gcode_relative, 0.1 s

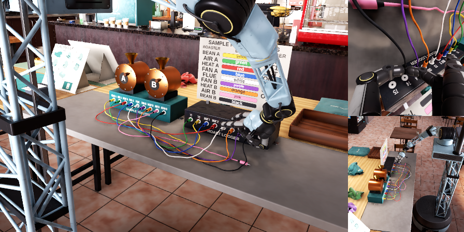R 658 -350 53, 35 54 -77, -8 83 55, 4, tips 0 -16 159, 30 107 171, 0 11 160, -30 94 176. Base. Camera -430 -819 586, 73 57 -36, 62 -78 3

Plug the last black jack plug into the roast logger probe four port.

G91 G1 X2.4 Y0.1 Z0.3 A0.4 B-0.4 C-0.2 S0.0
